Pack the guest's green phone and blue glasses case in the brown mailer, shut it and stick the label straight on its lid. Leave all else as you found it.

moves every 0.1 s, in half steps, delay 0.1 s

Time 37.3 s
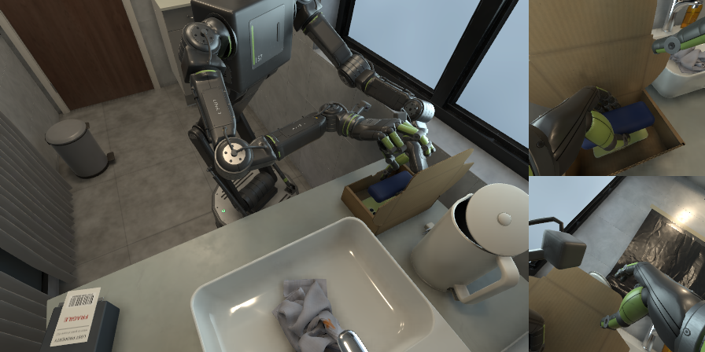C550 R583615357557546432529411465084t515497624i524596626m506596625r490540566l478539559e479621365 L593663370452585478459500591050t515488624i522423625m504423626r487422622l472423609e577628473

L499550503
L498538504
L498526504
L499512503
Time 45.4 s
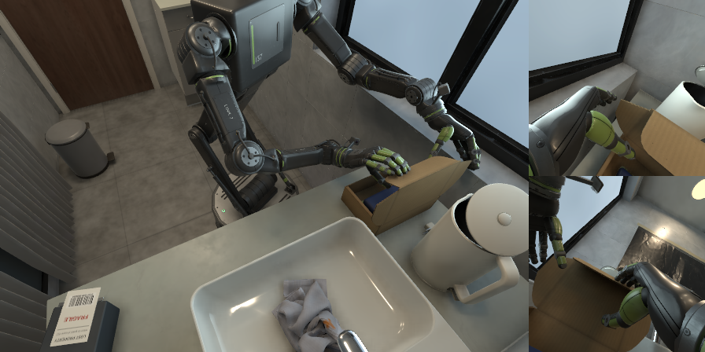C550 R587643365563522426514402483073t515502624i521589626m504592625r487592621l473590609e484636379 L630642376482562423403500522096t515512623i521396625m504394625r487393622l472397603e582632486

hold
Ri499498501m499499501
R496498498503502501500
R484486494504504488500i500498500m500498501
R469472487508506476500i500498500 L499496503500498500500
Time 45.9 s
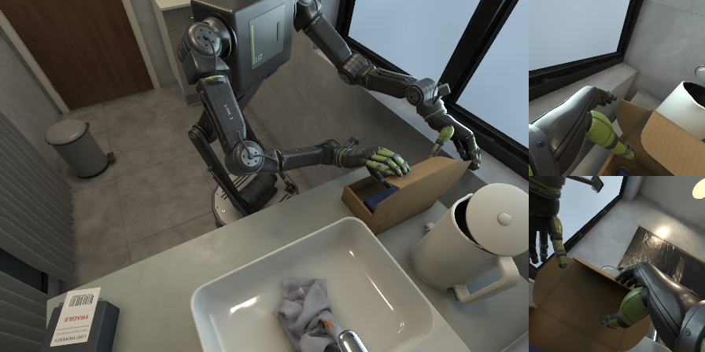C550 R587643365563522426513402482074t515502624i521590626m504592626r487592621l473590609e483636379 L630642376482561423403500523096t515512623i521396625m504394625r487393622l472397603e582632486

R461468485518506476500i500499500
R457468486528506481500e477498487
R456470488533506488500i500501499m500498499
R456472488535506488500i500503499
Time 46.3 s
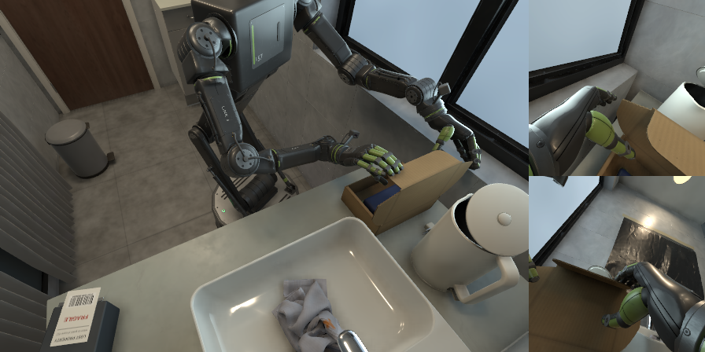C550 R579636363564523426496405468072t515502624i521588626m504591626r488592621l473590609e478637376 L631641376483561423402500522096t515512623i521396625m504394625r487393622l472397603e582632486

R457478490537506490500
R459484489535506491500m499499500
R461494488534504489500m500501500
R462502487535504488500
